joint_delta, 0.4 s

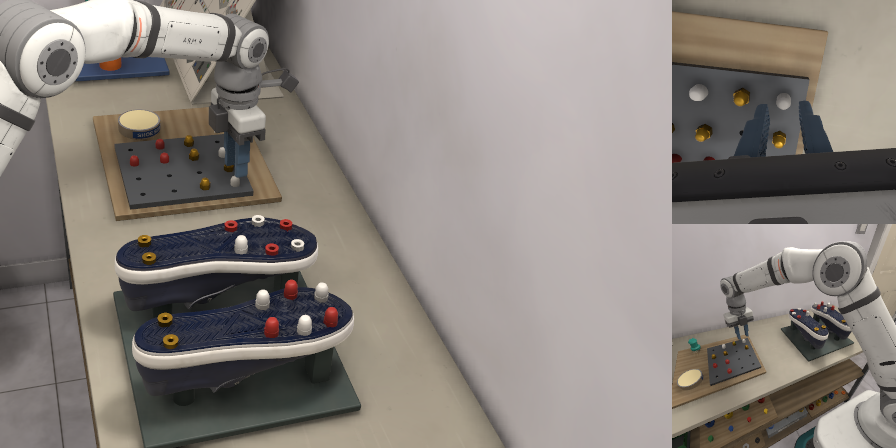R joints -33 35 76 0 68 21, 582 336 844, 0 0 -100, 21 -98 0, 28. Torso joints 294. Base. Camera 281 -868 1663, 30 74 -60, 95 -31 10

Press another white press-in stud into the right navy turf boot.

R500511520500470500500
